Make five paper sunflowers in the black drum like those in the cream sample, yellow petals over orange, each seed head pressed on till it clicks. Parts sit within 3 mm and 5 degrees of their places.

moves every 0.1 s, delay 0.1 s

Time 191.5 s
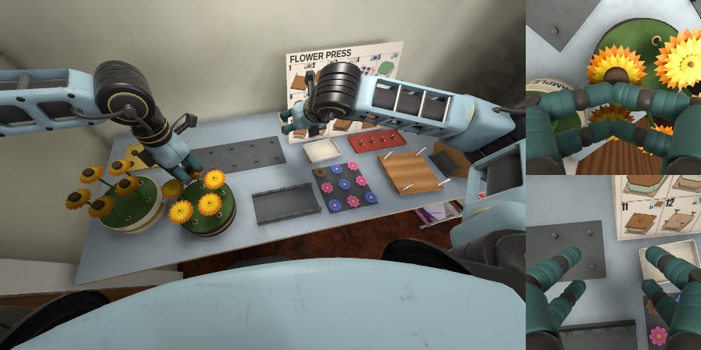C560 R526593347493584555599500512058t519463631i519537631m481537631r481463631e603556296 L450596307500600500583500444000t519505608i519494608m481494608r481506609e387526266

L499498500500499500500t500497498m500504497r500495497
L496496502500497500500t500502499i500500498m500500498r500500498
L490496509500492500500t500511500i500491500m500490500r500510500
L482498516500486500500t500515501i500484501m500484501r500516501
L476502523500481500500t500515501i500485501r500515501
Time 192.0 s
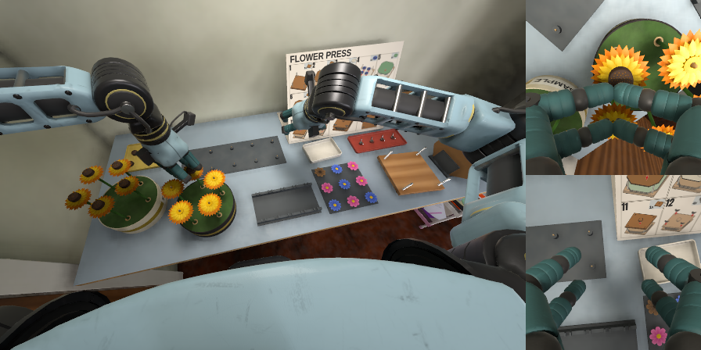C560 R526593346493584555599500512058t519463631i519537631m481537631r481463631e603556296 L449595308500600500585500447000t519508608i519492608m481492608r481507608e387526265

L471504528501477500500
L468506530501475500500t500503500i500496500
L467507531501475500500
L467507531500475500500e501504504
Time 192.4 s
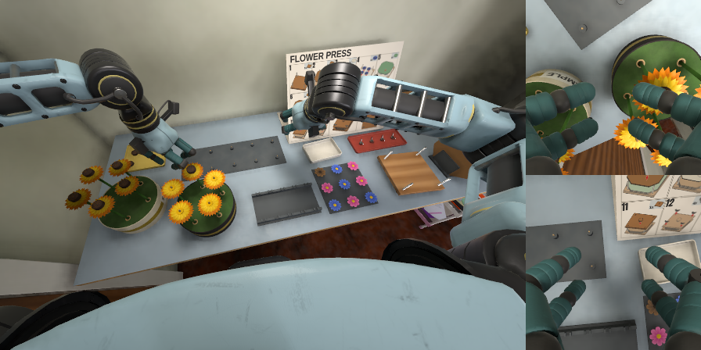C560 R526593347493584555599500512058t519463631i519537631m481537631r481463631e603556296 L440596317500600500595500467028t519522609i519478609m481478609r481521609e386528264

L467507531500474501500e503502506
L467507531501474501500e504502507
L468508531501474501500
L467512529501474501500
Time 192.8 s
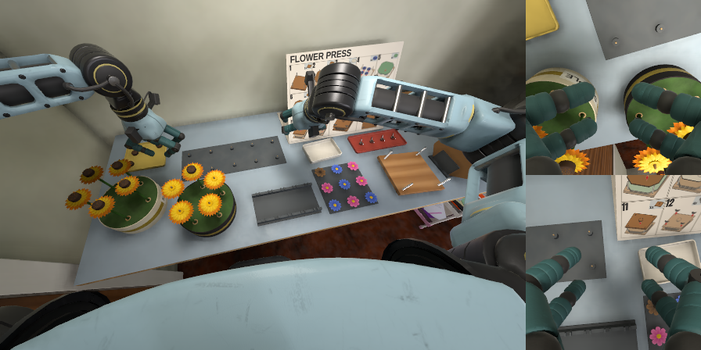C560 R526593346493584555599500512058t519463631i519537631m481537631r481463631e603556296 L430599327500600499600499495027t519522609i519478609m481478609r481522609e386529266

L467517527501474500500
L467523524501474500500
L466527522501474501500
L466530520501474501500
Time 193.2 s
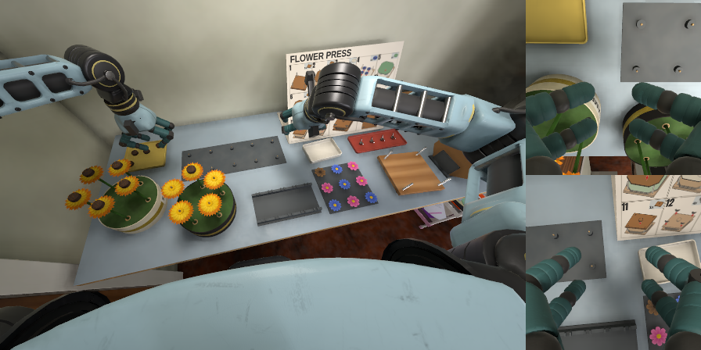C560 R526593346493584555599500512058t519463631i519537631m481537631r481463631e603556296 L419603336501600499597499524027t519522609i519478609m481478609r481522609e387532268

L466532519501475501500
L467532519501475501500
L467532519501475501500
L466532520501474501500
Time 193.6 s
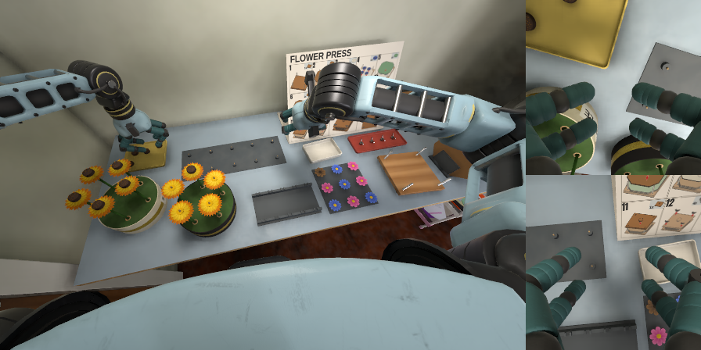C560 R526593346493584555599500512058t519463631i519537631m481537631r481463631e603556296 L409613343501600499587500550027t519522609i519478609m481478609r481522609e389537272

L466532520501474501500
L467531519501474501500
L470530518501476501500
L476524514501481501500
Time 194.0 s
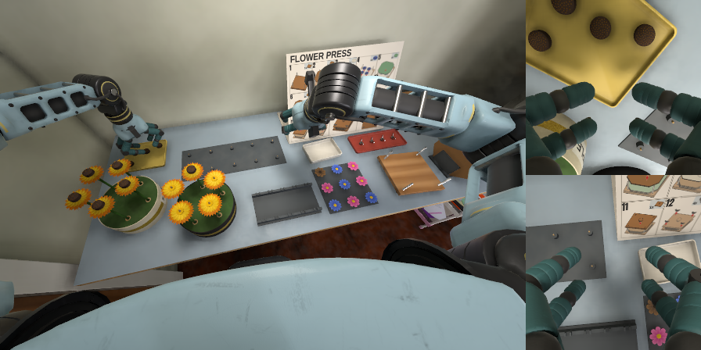C560 R526593346493584555599500512058t519463631i519537631m481537631r481463631e603556296 L398623349501600499569500572027t519522609i519478609m481478609r481522609e392544277

L483518510501486501500
L490510505
hold
hold
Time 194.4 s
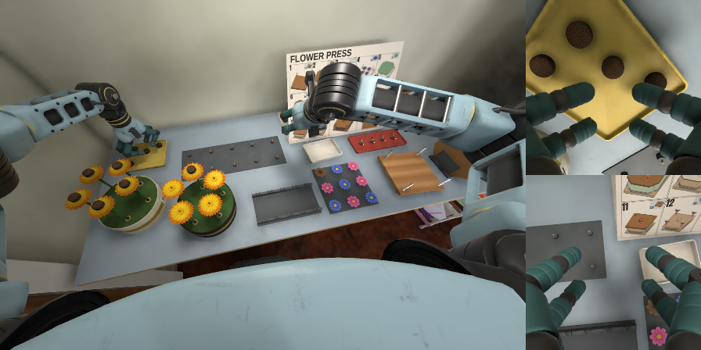C560 R526593346493584555599500512058t519463631i519537631m481537631r481463631e603556296 L391630353500600499555501584027t519522609i519478609m481478609r481522609e396550281

L500500500501499500500
hold
hold
L501503499
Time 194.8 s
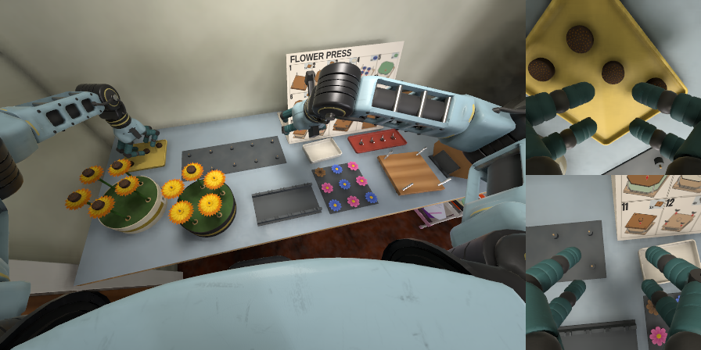C560 R526593346493584555599500512058t519463631i519537631m481537631r481463631e603556296 L391631354500600500553500585027t519522609i519478609m481478609r481522609e396550281

L501507499500499500500
L501512499500498500500
L500515499
L500516499
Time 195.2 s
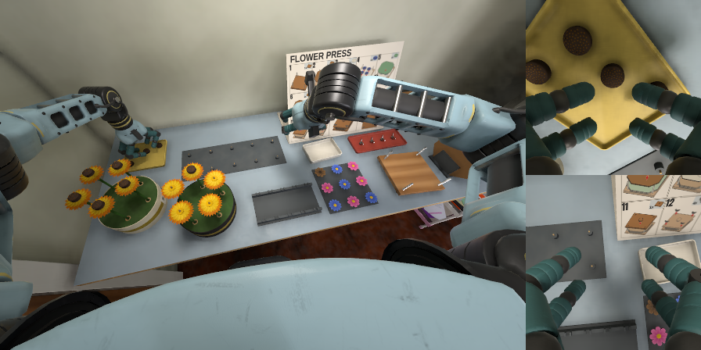C560 R526593346493584555599500512058t519463631i519537631m481537631r481463631e603556296 L391633354500600500552500585027t519522609i519478609m481478609r481522609e397552282

L500514499
L501512499
L501510499
hold
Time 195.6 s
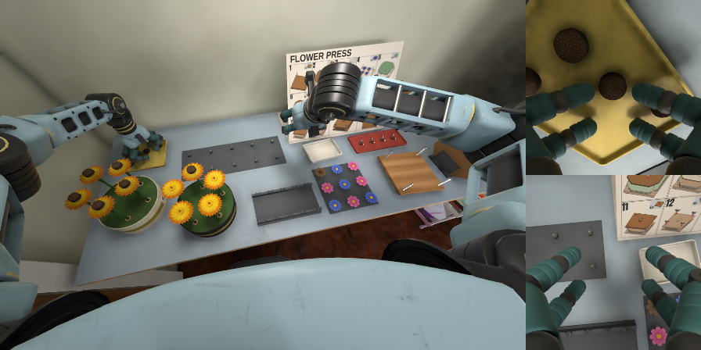C560 R526593346493584555599500512058t519463631i519537631m481537631r481463631e603556296 L390638354500600500552500586027t519522609i519478609m481478609r481522609e398555283

hold
hold
hold
L500502498500499501500t500495500i500505500m500505500r500495500
L500503498
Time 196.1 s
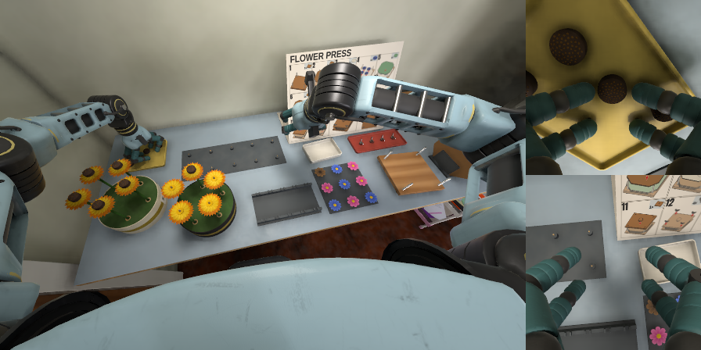C560 R526593346493584555599500512058t519463631i519537631m481537631r481463631e603556296 L390639354500600500552500586027t519522609i519478609m481478609r481522609e399556283

Lt500495500r500495500
L500503498t500501500i500501500m500501500r500499500
Lt500499499i500502499m500501499r500499499
Lt500498498i500505497m500503498r500497498
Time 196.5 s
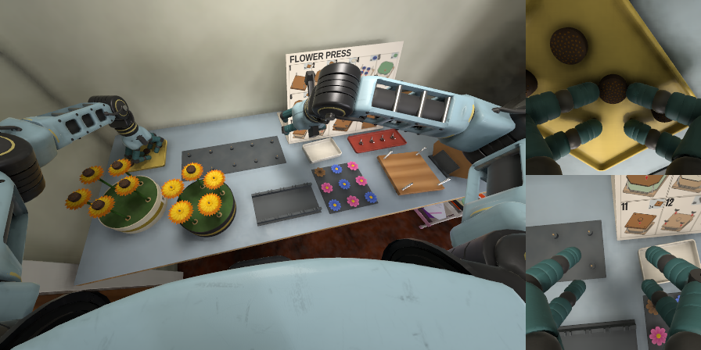C560 R526593346493584555599500512058t519463631i519537631m481537631r481463631e603556296 L390639354499600500551500586020t519518609i519482609m481483608r481517608e399556283

Lt500497498m500504498
Lt500496499i500505498r500497499
Lm500503499r500497499
hold
hold
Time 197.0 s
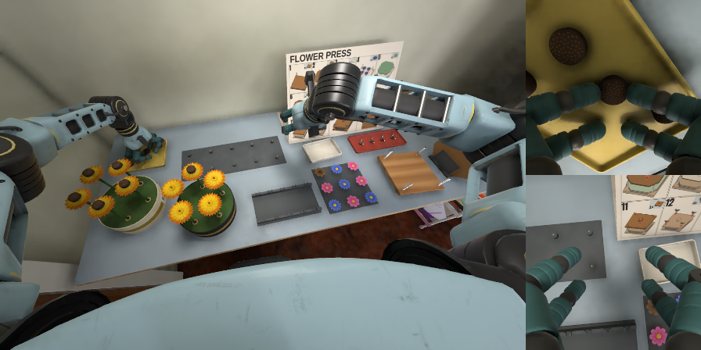C560 R526593346493584555599500512058t519463631i519537631m481537631r481463631e603556296 L390640354499600500551500586018t519516608i519483608m481487606r481513606e399556283

L500499498
L500495498
L502486497500499500500
L504476495500497500500
L511466490500492500500
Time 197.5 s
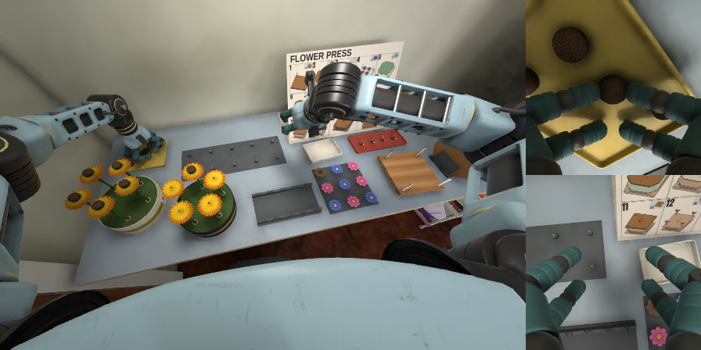C560 R526593346493584554599500512058t519463631i519537631m481537631r481463631e603556296 L391638354499600500551500586018t519516608i519482608m481487606r481513606e398555283

L518458485500487500500
L526452481500481499500
L531449478500478499500
L534447476500475499500
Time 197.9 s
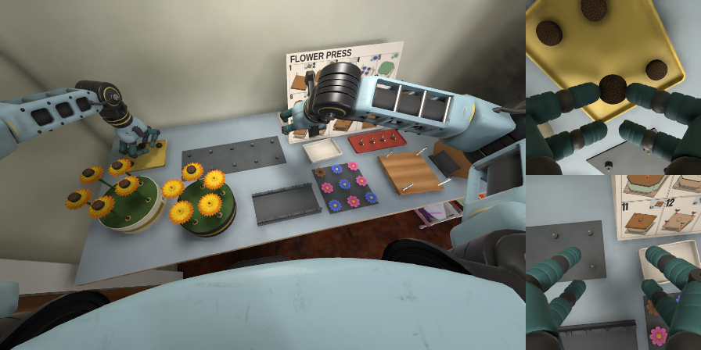C560 R526593346493584555599500512058t519463631i519537631m481537631r481463631e603556296 L396625350499600501538499593018t519516608i519482608m481487606r481513606e393546278

L535446475499475499500
L535446474499474499500
L536448474499474499500
L537455471499474499500
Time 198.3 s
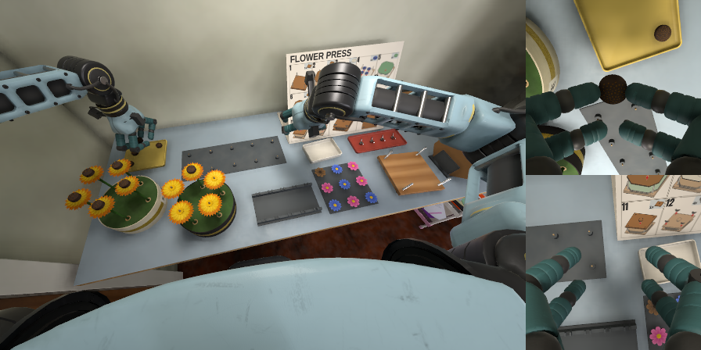C560 R526593346493584555599500512058t519463631i519537631m481537631r481463631e603556296 L407608343500600501511499599018t519516608i519482608m481487606r481513606e388535270

L539463468499474499500
L542476463498475500500
L544486459498475500500
L545494456498474499500
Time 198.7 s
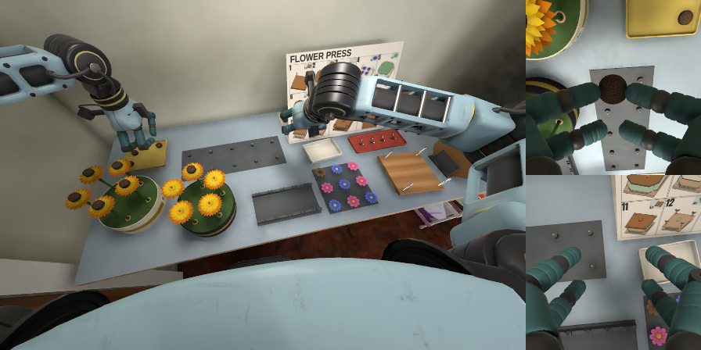C560 R526593346493584555599500512058t519463631i519537631m481537631r481463631e603556296 L420597333499600501483499599018t519516608i519482608m481487606r481513606e386529265

L546497455499474499500e500489492
L546499454499474499500e502487494
L546499454499474499500
L545499455499475499500
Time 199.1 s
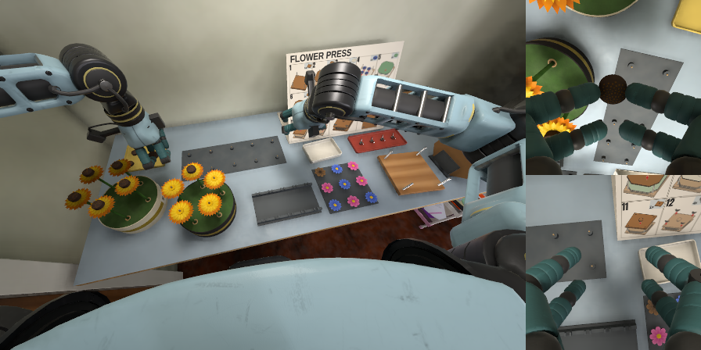C560 R526592346493584554599500512058t519463631i519537631m481537631r481463631e603556296 L434596319499600501456499590018t519516608i519482608m481487606r481513606e385525262

L542499458499476499500
L534500465499481499500
L526500474499486499500
L515500484
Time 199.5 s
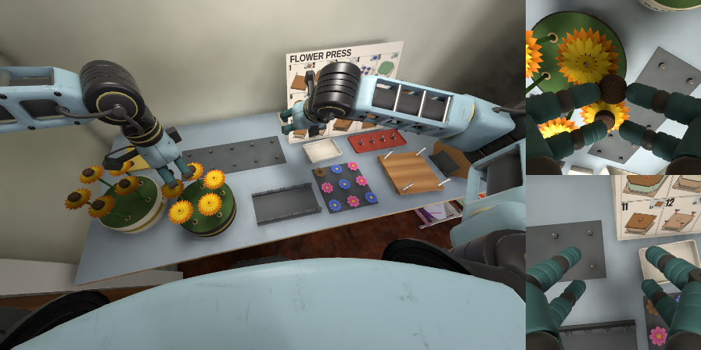C560 R526593347493584555599500512058t519463631i519537631m481537631r481463631e603556296 L446596307499600501435499576018t519516608i519482608m481487606r481513606e387522262

L508500492499496499500
hold
hold
hold
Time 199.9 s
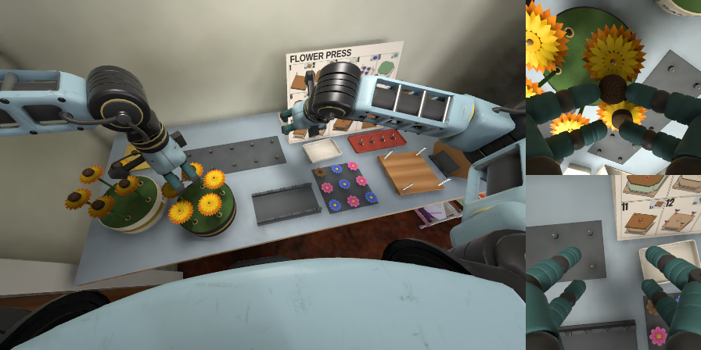C560 R526593347493584555599500512058t519463631i519537631m481537631r481463631e603556296 L449596304500600500432500573018t519516608i519482608m481487606r481513606e388521262

L500499499
L499499498
L497499497
L495500495
L493500493
L493501492
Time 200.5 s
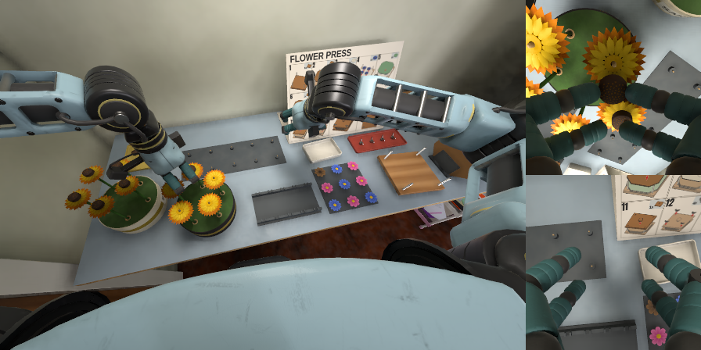C560 R526593347493584555599500512058t519463631i519537631m481537631r481463631e603556296 L449596303500600500432500573018t519516608i519482608m481487606r481513606e387521262

L494501493
L496501495
L497503497
L499505498
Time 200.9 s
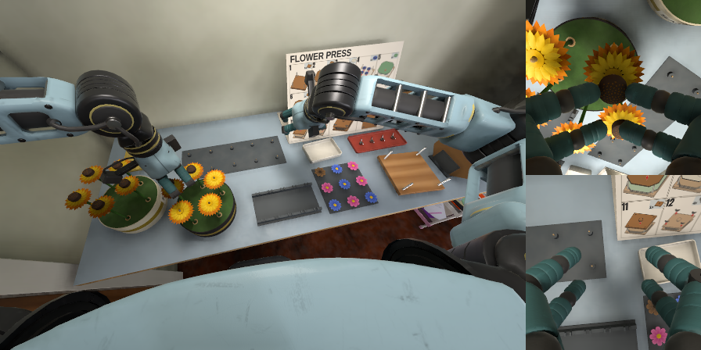C560 R526593347493584555599500512058t519463631i519537631m481537631r481463631e603556296 L447596302500600500432500573018t519516608i519482608m481487606r481513606e385522259

L499507499
L499507499
L499506498
L499505497500499500500
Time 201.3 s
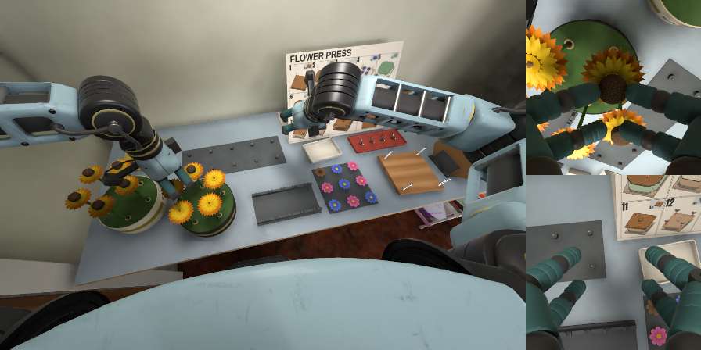C560 R526593347493584555599500512058t519463631i519537631m481537631r481463631e603556296 L446598301500600500432500573018t519516608i519482608m481487606r481513606e385523260

L498503497
hold
L498500498
L499499498
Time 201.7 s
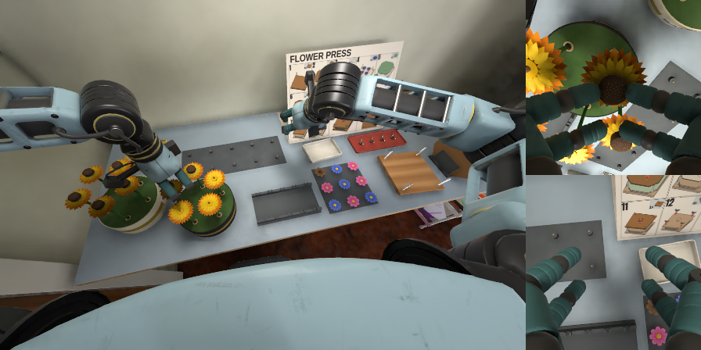C560 R526593347493584555599500512058t519463631i519537631m481537631r481463631e603556296 L446599301500600500431500572018t519516608i519482608m481487606r481513606e385523259

hold
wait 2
Lt500499499i500503499
Lt500500499i500500499
Lt500502500i500498500m500498500r500502500
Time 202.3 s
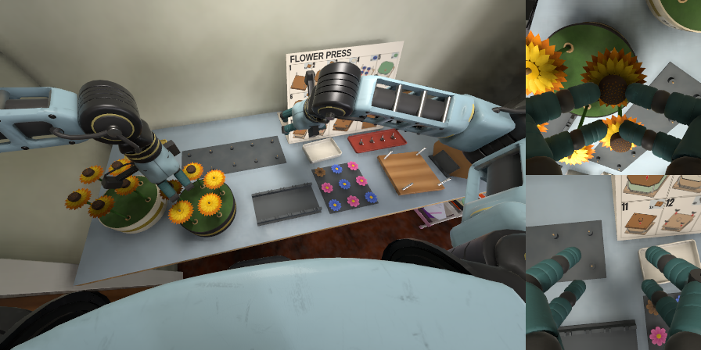C560 R526593347493584555599500512058t519463631i519537631m481537631r481463631e603556296 L445599301500600500431500572018t519517608i519482608m481487606r481513606e384523259

Lt500503500i500497500m500497500r500503500
Lt500502500
hold
L500498499i500501500m500497501r500503501
L500494499t500500501m500496502r500504502
L500490499i500501500
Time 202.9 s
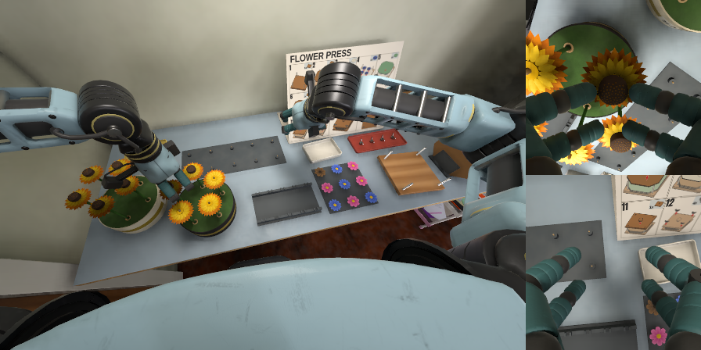C560 R526593347493584555599500512058t519463631i519537631m481537631r481463631e603556296 L445599301500600500431500572024t519519608i519479608m481484606r481516606e384523259

L501487499t500501501m500497502r500503502
L500488499
hold
L500496499
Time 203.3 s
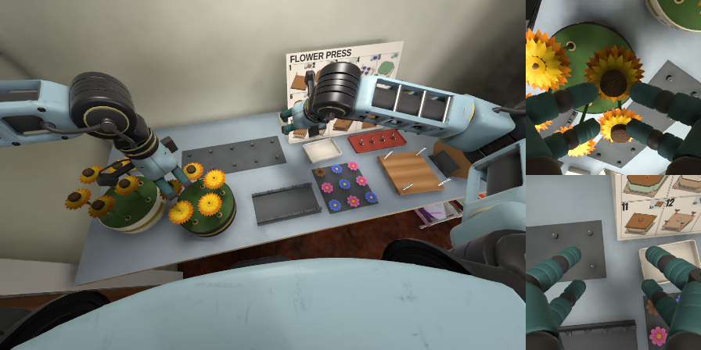C560 R526593347493584555599500512058t519463631i519537631m481537631r481463631e603556296 L445596301500600500431500572023t519520609i519480608m481481609r481519609e384523258

hold
hold
L501500499t500495500i500504501m500505500r500495500
hold
L501501500t500495500i500504501
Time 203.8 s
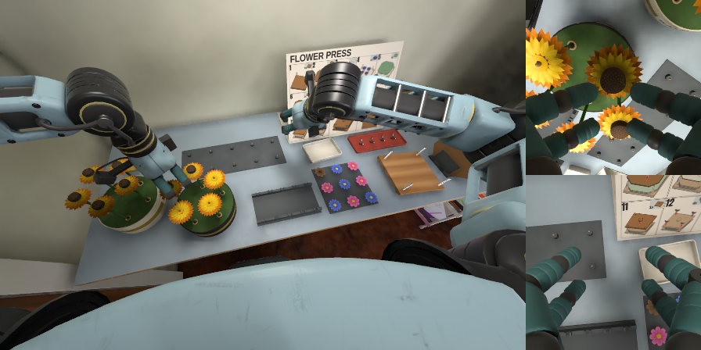C560 R526593347493584555599500512058t519463631i519537631m481537631r481463631e603556296 L445595301500600500431500572022t519520609i519481609m481481609r481519609e384522258

L501501500t500495500i500505500m500505500r500495500
Lt500495500i500505500m500505500r500495500
L501501499t500495500i500505500m500505500r500495500
L500501499t500495500i500505500m500505500r500495500
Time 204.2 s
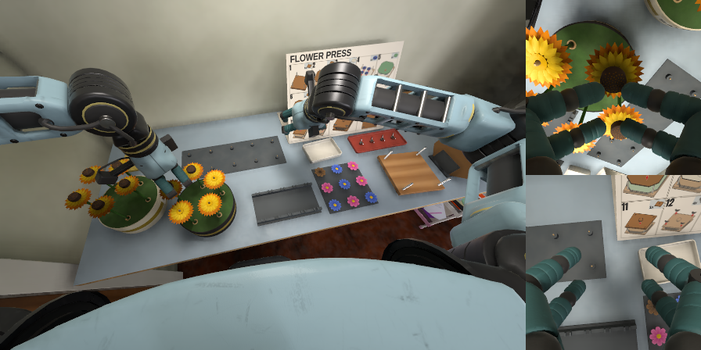C560 R526593347493584555599500512058t519463631i519537631m481537631r481463631e603556296 L446595301500600500431500572010t519513609i519486609m481487609r481513609e385522258

L500502499t500495500i500505500m500505500r500495500
L500504499t500495500i500505500m500505500r500495500
L500506499t500496500i500505500m500505500r500495500e503498503
L500508499t500499499i500502499m500502499r500498499
